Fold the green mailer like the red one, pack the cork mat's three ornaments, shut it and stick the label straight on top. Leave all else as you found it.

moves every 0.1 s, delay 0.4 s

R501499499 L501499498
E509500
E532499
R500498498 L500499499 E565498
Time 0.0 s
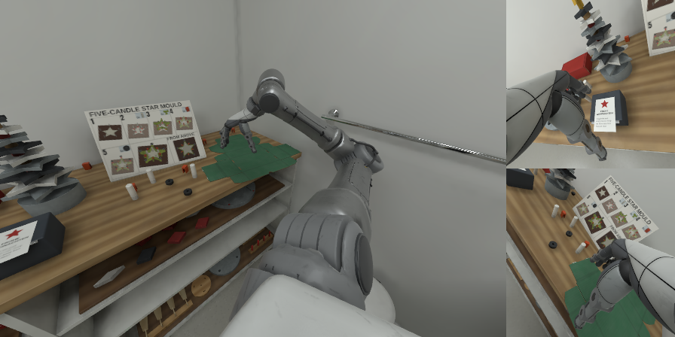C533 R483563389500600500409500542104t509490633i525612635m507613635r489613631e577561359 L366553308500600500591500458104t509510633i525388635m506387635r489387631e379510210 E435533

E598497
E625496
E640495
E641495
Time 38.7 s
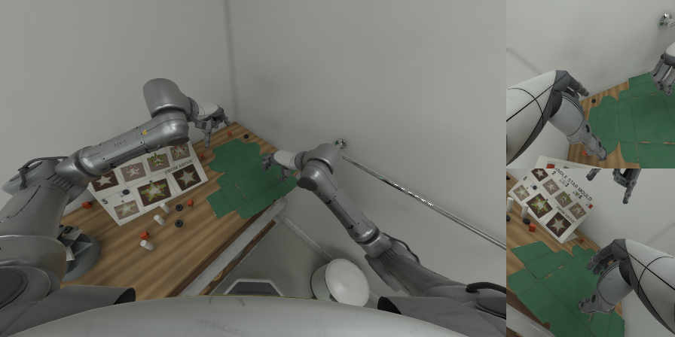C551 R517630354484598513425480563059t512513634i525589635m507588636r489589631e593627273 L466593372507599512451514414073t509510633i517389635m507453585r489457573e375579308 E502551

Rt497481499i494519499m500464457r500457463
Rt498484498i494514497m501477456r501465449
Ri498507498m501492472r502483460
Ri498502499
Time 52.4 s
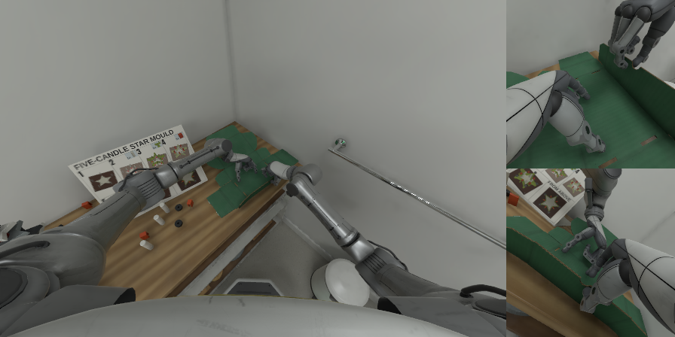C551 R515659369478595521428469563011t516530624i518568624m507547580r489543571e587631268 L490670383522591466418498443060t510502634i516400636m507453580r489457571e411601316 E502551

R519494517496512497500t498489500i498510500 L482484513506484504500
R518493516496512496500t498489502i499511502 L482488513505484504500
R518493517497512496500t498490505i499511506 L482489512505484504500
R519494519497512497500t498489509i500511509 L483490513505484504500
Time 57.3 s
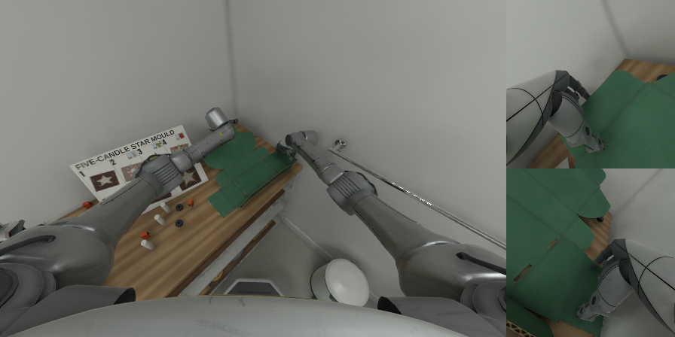C551 R540673420504600505435499576054t511502634i517596636m507547580r489543571e568602316 L450648436497600509540510409056t510499634i516400635m507453580r489456572e428594326 E502551

Ri500511499 L495493494500495501500
Ri500512499 L488486485500490501500
Ri500513499 L489499487500492500500
Ri500514498 L495519495499496500500
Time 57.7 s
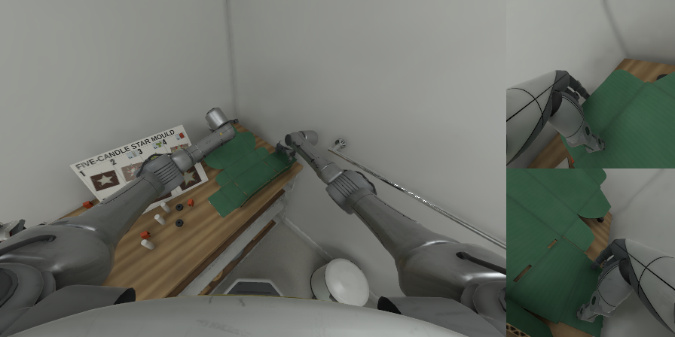C551 R540673420504600505435499576054t511501634i516595636m507547580r489543571e567602317 L450648436497600509540510409056t510499634i516400635m507453580r489456572e429594326 E502551

R503517496i500504499 L504524496e505504498
Rt500504501i500496501 L511511491500500500500e499506496
Rt501511501i501489502m500500498r500500498 L513489486500501500500
Rt501516501i501483503m500500496r500500497 L515470483500503500500
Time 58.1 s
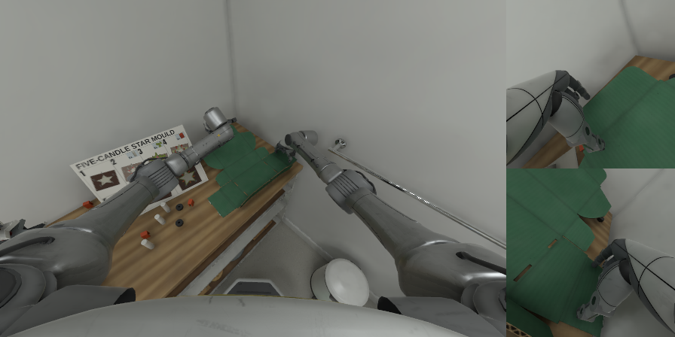C551 R540674420505600505435500576060t510501634i516606635m507547580r489543571e567601317 L446647432496599509549510413056t510499634i516400635m507453580r489456572e425596324 E502551

Rt501520501i501479503r500500497 L516461480499506500500i501506502
Rt501521500i501478502m500500497r500500497 L515460477499510500500i501508502
Rt501524500i501475502m500500497r500500497 L515463474499513500500i501508502e475499494
Rt501527500i501472502m500500497r500500497 L515465471499515500500t500501500i500505501e475498494
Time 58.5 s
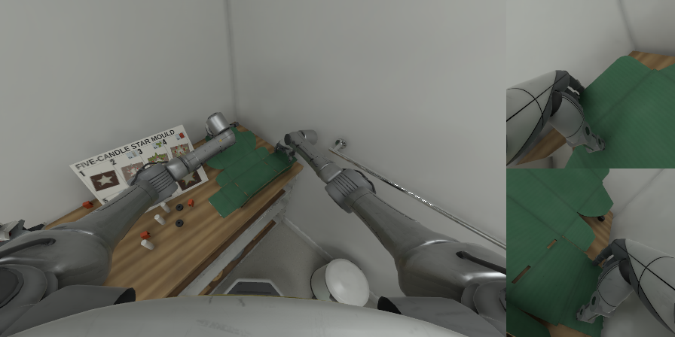C551 R540674420505600504435500576062t510499634i516607634m507548579r489543570e567601317 L449647427495600509549510413059t510499634i516394634m507453580r489456572e424599322 E502551

Rt501523500i501476501m500500497r500501497 L516467469499516500500e477498493
Rt500517500i501482501m500500497r500501497 L517469467499517500500t500491501i500510501m500500498r500500498e479498493
Rt500510501i501488501m500500497r500501497 L518472466499518500500t501476500i501523500m500500496r500500497e481497494
Rt500507501i501492501m500500497r500501497 L520476465498518501500t501466497i502533497r500500497
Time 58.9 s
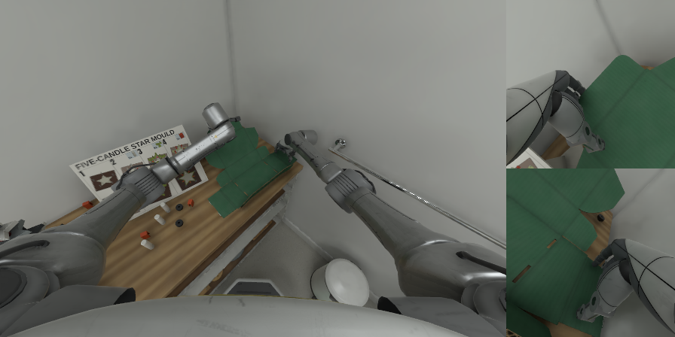C551 R540673420505600505435500576058t511502634i516604635m507548574r489543566e567601317 L455631417497599510535511407057t510499634i517399636m507453580r489456572e414600319 E502551

Rt500505501i501495501m500501497 L522480465499518500500t501468495i502531495m500500497r500500497
Rt500503500i501496500m500501499r500501500 L523483464499518500500t498514499i499483500m500500503r500500503
Rt500502500i501498500m500500502r500500502 L524487463498519500500i498471500
Rm500499504r500500503 L525491463498519500500t496524500i498471500
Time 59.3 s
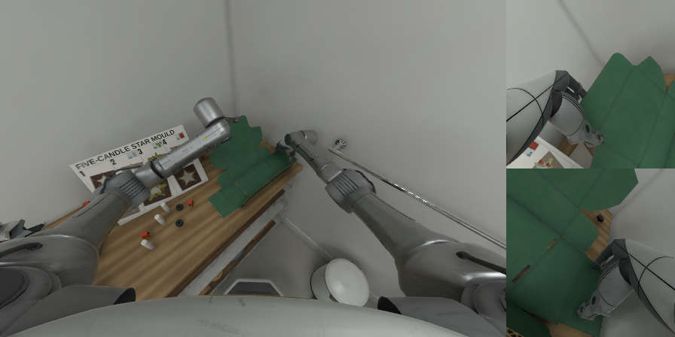C551 R540673420505600505435499576054t511504634i515599636m507548571r489545562e567601317 L462618403499599511511511401034t513484635i517415636m507453578r489456569e405599316 E502551

Rt500501500i501499500m500499504r500499504 L525496464498518500500t498506500i500496500e493500496
Rm500499504r500499504 L526500464497518501500t500492500i501512501m500500498r500500498
Rt499500500m500500503r500499503 L527506465497519501500t501479499i502526499m500500496r500500497
Ri501499501m500500503r500499502 L527510466497518501500t502466493i504537493r500500497
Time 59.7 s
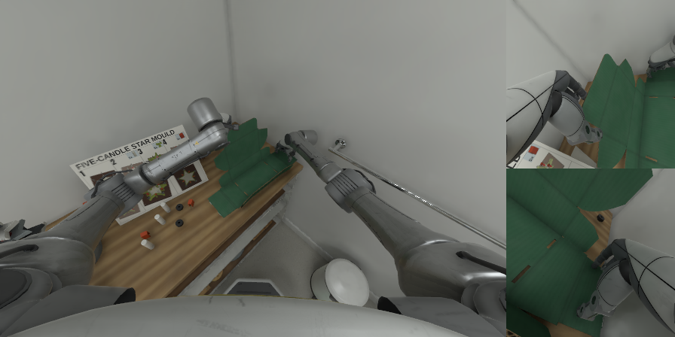C551 R540673420505600505435500576054t511503634i515599635m507548570r489545562e567601318 L471612387501600510485510402041t512487634i516407635m507453579r489456571e400600313 E502551

Rr500500502 L527515468497518501500t502467490i504534490m500500497r500500497
Rm500500502r500500502 L526519471497518501500t500481493i502519493m500500497r500500497
L524525475496518501500t495528502i497476499m500500503r500500503
Rt500499500i501500500m500500502 L521530481496517502500t497522498i498480495m500500506
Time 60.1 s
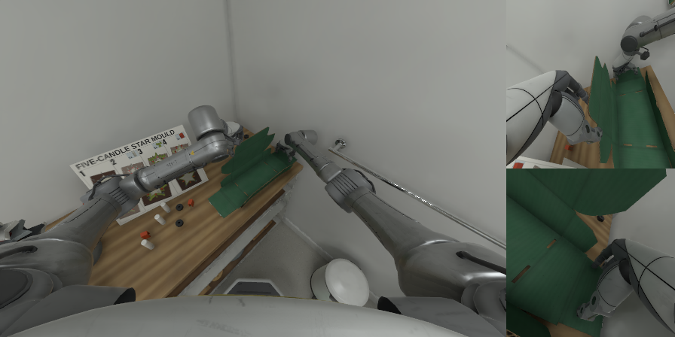C551 R540673420505600505435500576054t511503634i515600635m507547575r489544567e567601318 L482612371502600507459507409024t514477633i517421635m507453577r489456569e398601311 E502551

Rr500500501 L516536496498515501500t498515494i498479494
L512541512499513500500t500505494i499487494
L508543522499508500500t498509501i498484501
L504541527t498509504
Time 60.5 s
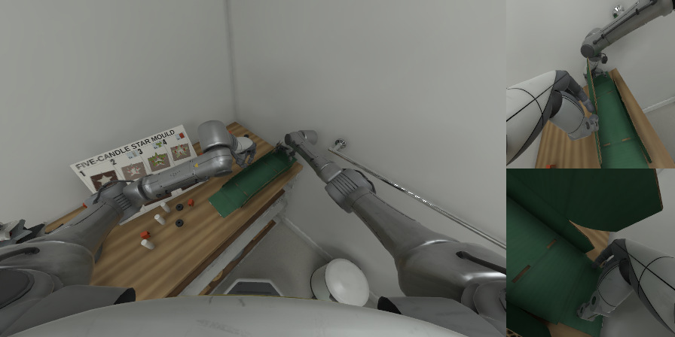C551 R540673420505600505435499576054t511503634i515600635m507547577r489544569e567601318 L492621359501600502437502423011t516469630i518430629m507453576r489456569e399604309 E502551

L502540529t499506503i500492506
L500539532501500499500t499504503i501502504
L498536533t500502502i501504504
L495533533t499506505i501501507
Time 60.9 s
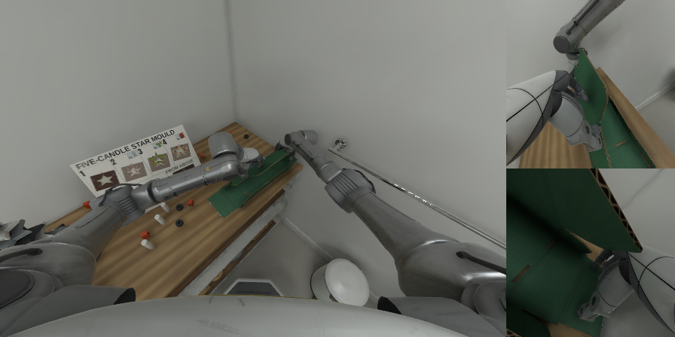C551 R540673420505600505435500576054t511503633i515600635m507547578r489544570e567601318 L496638363500600500425500434035t514483625i516410624m507453581r489456571e401606308 E502551

L495529532t499504504i501497507
L496527530i501497506
L499524521i501498503
L502521511
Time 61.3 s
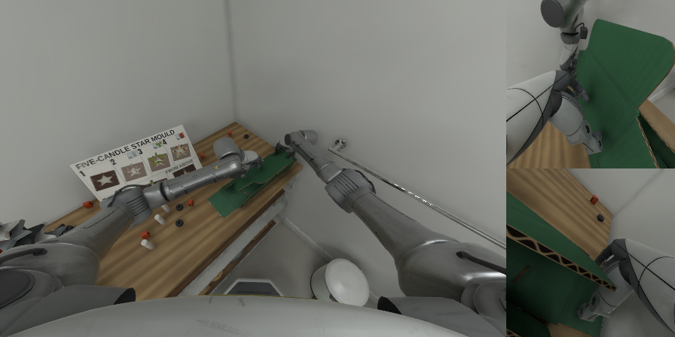C551 R540673420505600505435500576054t511503633i515600635m507547578r489544570e567601318 L496654376501600500425501434041t513489629i516409629m507453581r489456571e405609308 E502551

L501521504i500494500
L500521501i499490499
L497513499i498487498
L493501498i498485498
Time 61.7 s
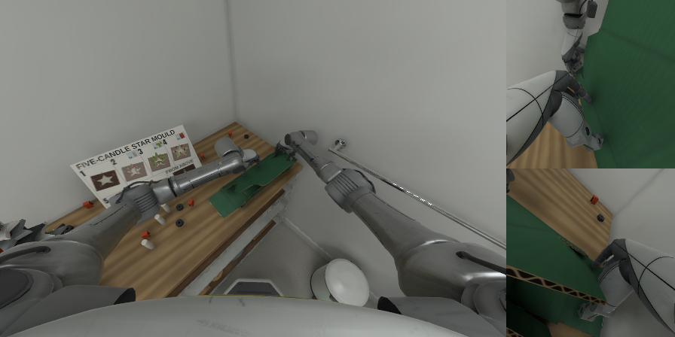C551 R540674421505600505435500576053t511504633i515601635m507547578r489544570e567601318 L495662387503600502425504434043t512492633i518412637m507453581r489456571e410608311 E502551

L493484490i498487499
L495468480t500499499i499494498e481490501
L497458471t500498500i501505501
L498456468t501489500i502517501m500500498r500500499
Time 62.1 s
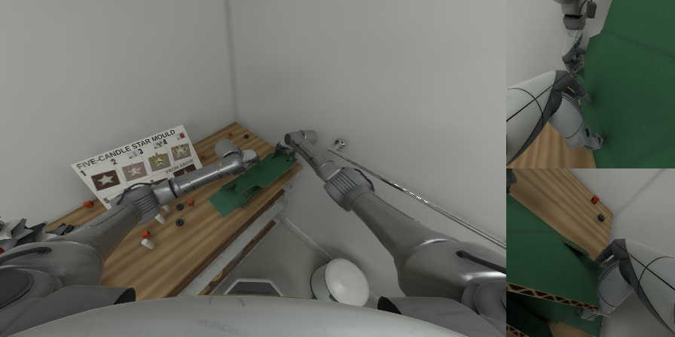C551 R540674421506600505434500575054t511504633i515601635m507547578r489544570e566600319 L495662387504600503425505434044t512492633i517410635m507453581r489456571e411609311 E502551

L498455471499498501500t501480498i502525499m500500496r500500497
L496453477499497501500t502472495i503531495
L495451482498496501500t501476494i503524494m500500497r500500497
L493450486498494501500t499487496i501512496m500500497r500500497
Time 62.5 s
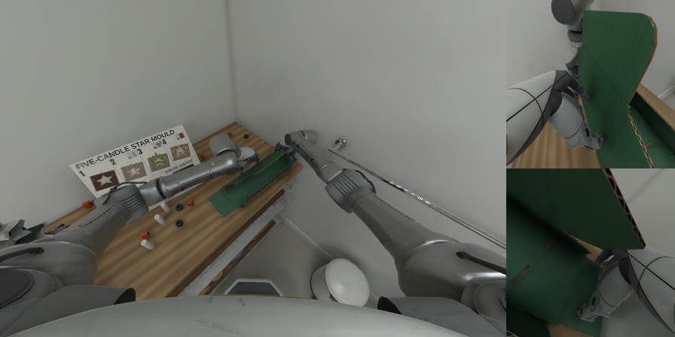C551 R540673420505600505435499576054t511503633i515600635m507547578r489544570e567601317 L493649377502600502425502434046t512490633i516404635m507453580r489456571e403606309 E502551

L486455498499492501500t496523501i498480498m500500503r500500503
L477461514500490500500t497518497i497481492m500501504
L471469526499490500500t498513494i498484493
L469477531499491500500t499506497i499492498m500500502
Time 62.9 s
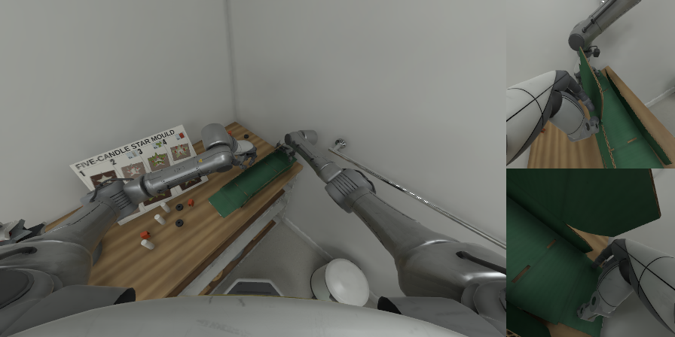C551 R540673420505600505435500576054t511503633i515600635m507547578r489544570e567601318 L490629367501600501428501430000t517461628i519438630m507453576r489456567e397602309 E502551

L470486534500492501500t498509503i499491506
L471493535500493501500t498509505i500492508
L473499533500495500500
L475503530500496500500
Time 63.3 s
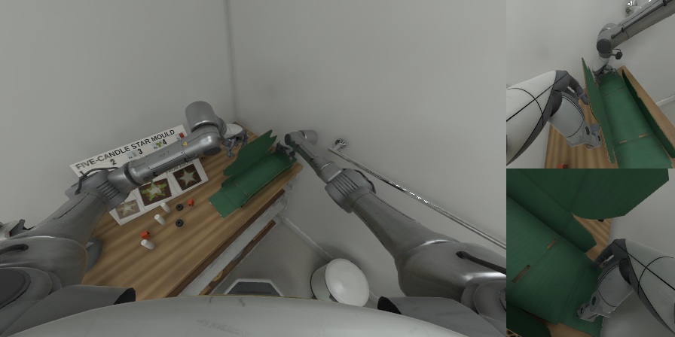C551 R540673420505600505435500576054t511503633i515600635m507547578r489544570e567601318 L480614373501600501439501421025t515478624i517419623m507454579r489456571e392595313 E502551

L477506528
L478508527501498501500t500501501
L479507526501498500500
L480504525500498500500
